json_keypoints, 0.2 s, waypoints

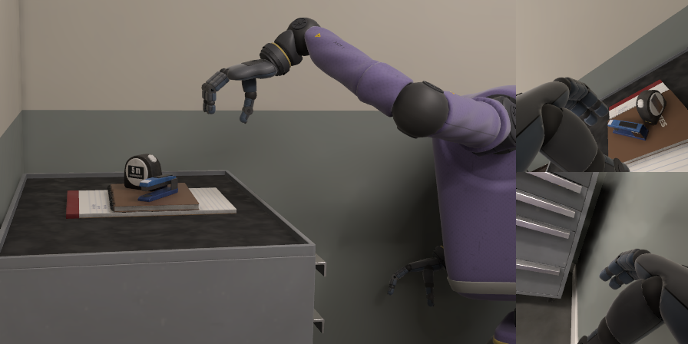R 319 9 643, 7 41 -91, 93 31 21, 83, tips 17 -11 104, 26 92 107, 7 92 107. L 489 602 1137, 23 17 -96, -51 -82 -27, 58, tips 17 -3 106, 26 -77 107, 7 -77 107. Camera -303 1782 1259, 51 -84 -16, -85 -52 2
{"right": {"points": [310.6, -40.3, 751.7, 271.9, -7.0, 631.6, 367.0, 24.7, 653.6], "thumb": [16.7, -10.8, 104.2], "index": [26.3, 91.8, 106.6], "middle": [7.2, 91.8, 106.6]}, "left": {"points": [461.2, 581.6, 1251.7, 469.5, 570.0, 1126.3, 509.1, 633.8, 1147.2], "thumb": [16.6, -3.2, 105.8], "index": [26.3, -76.8, 106.7], "middle": [7.2, -76.8, 106.7]}}

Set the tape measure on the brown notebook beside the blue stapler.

{"right": {"points": [310.7, -40.2, 751.6, 272.2, -6.9, 631.5, 367.2, 24.8, 653.5]}, "left": {"points": [443.8, 567.7, 1258.3, 444.3, 561.0, 1132.3, 490.1, 620.7, 1153.6], "thumb": [16.7, -3.5, 105.9], "index": [26.3, -77.0, 106.7], "middle": [7.2, -77.0, 106.7]}}
